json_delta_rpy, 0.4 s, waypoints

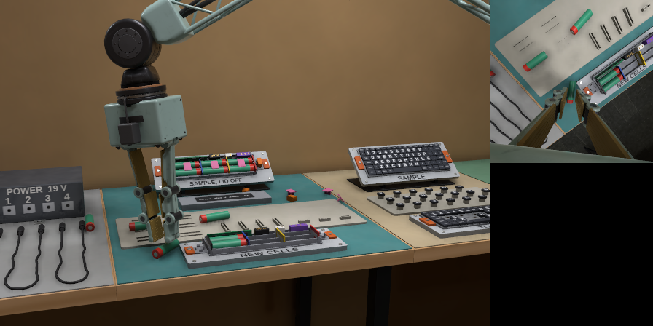R 938 -273 49, -10 9 -99, -72 68 14, 24. Base. Camera 1064 738 421, -26 -93 -24, -96 27 0

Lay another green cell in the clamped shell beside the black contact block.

{"arm": {"position": {"x": -0.8, "y": 1.9, "z": -16.1}, "grip": 0.15}, "base": {"forward": 0.1, "left": 0.0, "turn_left": 0.0}}
